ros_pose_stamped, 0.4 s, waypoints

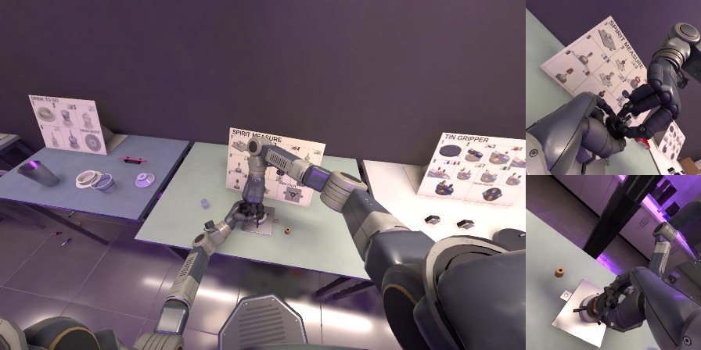R 464 -49 119, 1 1 -100, -95 32 -1, 19, tips 15 28 124, 25 61 125, 6 63 125, -10 43 56, -22 41 51. L 465 -44 96, -1 -100 0, -100 1 0, 28, tips 16 -17 124, 16 -75 125, 7 -45 62, -10 -43 56, -22 -42 50. Base. Head -9 50. Camera 109 -12 730, 64 -10 -76, -15 -99 0
right_pose: {position: {x: 0.4635, y: -0.0486, z: 0.1191}, orientation: {x: -0.584, y: 0.812, z: 0.001, w: 0.006}}
right_gripper: {position: 0.0194}
right_thumb: {thumb_x: 0.0154, thumb_y: 0.0277, thumb_z: 0.1241}
right_index: {index_x: 0.0245, index_y: 0.0608, index_z: 0.1250}
right_middle: {middle_x: 0.0061, middle_y: 0.0633, middle_z: 0.1253}
right_ring: {ring_x: -0.0104, ring_y: 0.0429, ring_z: 0.0558}
right_little: {little_x: -0.0219, little_y: 0.0414, little_z: 0.0506}
left_pose: {position: {x: 0.4649, y: -0.0438, z: 0.0964}, orientation: {x: 0.498, y: -0.504, z: 0.498, w: 0.500}}
left_gripper: {position: 0.0277}
left_thumb: {thumb_x: 0.0159, thumb_y: -0.0173, thumb_z: 0.1243}
left_index: {index_x: 0.0155, index_y: -0.0748, index_z: 0.1253}
left_middle: {middle_x: 0.0066, middle_y: -0.0452, middle_z: 0.0624}
left_ring: {ring_x: -0.0101, ring_y: -0.0432, ring_z: 0.0557}
left_little: {little_x: -0.0217, little_y: -0.0420, little_z: 0.0504}
base: {forward: 0.0000, left: 0.0000, turn_left: 0.000}
head: {pan: -0.151, tilt: 0.868}

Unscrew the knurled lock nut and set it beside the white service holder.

right_pose: {position: {x: 0.4642, y: -0.0475, z: 0.1193}, orientation: {x: -0.838, y: 0.545, z: 0.001, w: 0.002}}
right_gripper: {position: 0.0045}
right_thumb: {thumb_x: 0.0140, thumb_y: 0.0434, thumb_z: 0.1198}
right_index: {index_x: 0.0227, index_y: 0.0521, index_z: 0.1221}
right_middle: {middle_x: 0.0057, middle_y: 0.0556, middle_z: 0.1222}
right_ring: {ring_x: -0.0102, ring_y: 0.0424, ring_z: 0.0560}
right_little: {little_x: -0.0215, little_y: 0.0414, little_z: 0.0506}
left_pose: {position: {x: 0.4648, y: -0.0433, z: 0.0957}, orientation: {x: 0.497, y: -0.504, z: 0.498, w: 0.500}}
left_gripper: {position: 0.0128}
left_thumb: {thumb_x: 0.0150, thumb_y: -0.0350, thumb_z: 0.1206}
left_index: {index_x: 0.0164, index_y: -0.0575, index_z: 0.1222}
left_middle: {middle_x: 0.0066, middle_y: -0.0444, middle_z: 0.0629}
left_ring: {ring_x: -0.0102, ring_y: -0.0435, ring_z: 0.0556}
left_little: {little_x: -0.0213, little_y: -0.0420, little_z: 0.0504}
head: {pan: -0.153, tilt: 0.868}
